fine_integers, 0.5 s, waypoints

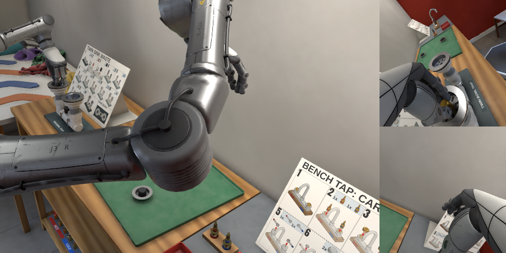R 667 -140 490, 0 0 -100, 100 0 0, 104, tips 9 -10 133, 25 112 135, 7 113 135, -11 113 131. L 403 746 193, -1 -1 -100, -38 92 -1, 10, tips 16 -36 134, 26 -61 136, 7 -64 136, -11 -47 60. Base. Camera 239 -785 843, 42 75 -51, 88 -46 5
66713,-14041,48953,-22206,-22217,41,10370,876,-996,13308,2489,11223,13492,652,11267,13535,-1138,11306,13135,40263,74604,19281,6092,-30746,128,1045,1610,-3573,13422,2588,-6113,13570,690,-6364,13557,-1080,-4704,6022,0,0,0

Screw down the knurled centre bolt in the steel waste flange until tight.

66806,-14002,48915,-22197,-22207,25,10370,877,-993,13308,2491,11221,13493,655,11266,13535,-1140,11305,13136,40583,74735,19403,9506,-29902,66,1495,1586,-3290,13445,2643,-6424,13562,746,-6675,13587,-1078,-4635,6055,-7,-3,2
